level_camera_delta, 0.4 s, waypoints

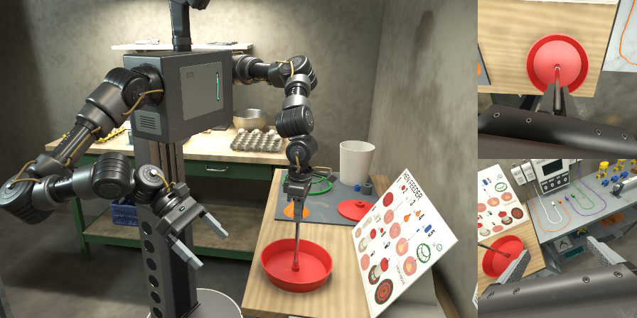R -71 465 652, 71 62 -33, -42 0 -91, 110. L 167 520 876, 0 100 0, -37 0 -93, 14. Base. Camera 713, 0 36 93, 100 1 0

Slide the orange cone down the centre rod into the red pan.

R500500500 L500492500500500500516 B500500500
